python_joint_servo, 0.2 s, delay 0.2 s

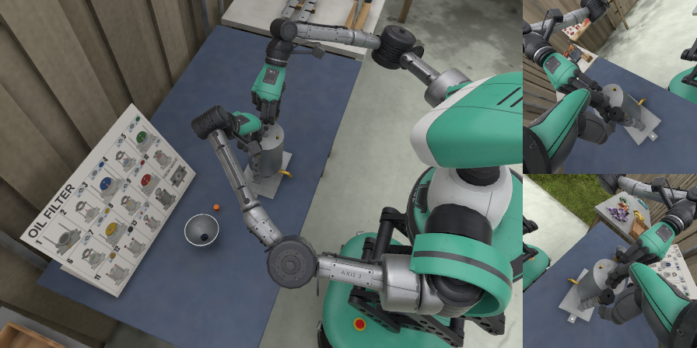R joints 97 43 -68 81 114 -85 -50, 556 -135 990, -2 1 -100, 0 100 1, 42, tips 15 18 124, 23 75 125, 6 75 125, -10 41 66, -22 40 59. L joints 95 16 -59 62 103 -93 -58, 571 -1 991, 1 -1 -100, 27 96 0, 6, tips 14 -41 120, 20 -70 126, 6 -54 121, -10 -43 55, -22 -42 51. Torso joints 184. Base. Camera 320 528 1810, 20 -48 -85, -93 -38 -1
right.servo_j([1.696, 0.750, -1.191, 1.408, 1.984, -1.482, -0.876])
right.gripper.move(0.042)
right.move_thumb(0.015, 0.018, 0.124)
right.move_index(0.023, 0.075, 0.125)
right.move_middle(0.006, 0.075, 0.125)
right.move_ring(-0.010, 0.041, 0.066)
right.move_little(-0.022, 0.040, 0.059)
left.servo_j([1.653, 0.281, -1.032, 1.087, 1.792, -1.625, -1.019])
left.gripper.move(0.006)
left.move_thumb(0.014, -0.041, 0.120)
left.move_index(0.020, -0.070, 0.126)
left.move_middle(0.006, -0.054, 0.121)
left.move_ring(-0.010, -0.043, 0.055)
left.move_little(-0.022, -0.042, 0.051)
torso.move(0.184)
base.move(0.000, 0.000, 0.000)

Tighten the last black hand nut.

right.servo_j([1.702, 0.757, -1.190, 1.438, 1.981, -1.476, -0.848])
right.move_thumb(0.014, 0.018, 0.125)
right.move_index(0.024, 0.075, 0.126)
right.move_middle(0.006, 0.076, 0.125)
right.move_little(-0.021, 0.039, 0.059)
left.servo_j([1.645, 0.301, -1.029, 1.126, 1.804, -1.644, -1.012])
left.gripper.move(0.000)
left.move_thumb(0.017, -0.048, 0.117)
left.move_index(0.022, -0.054, 0.122)
left.move_ring(-0.011, -0.044, 0.055)
left.move_little(-0.021, -0.042, 0.051)
